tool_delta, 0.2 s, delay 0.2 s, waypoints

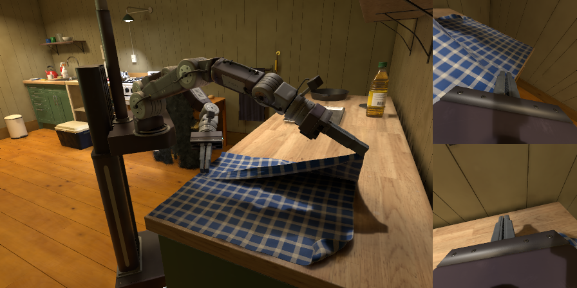R 327 239 560, 76 49 -42, -48 0 -88, 2. L -57 368 758, -6 48 -87, -100 0 7, 5. Camera 1297, -2 35 94, 100 5 0

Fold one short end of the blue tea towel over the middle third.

R508495498500499500502 L499500501500500500503
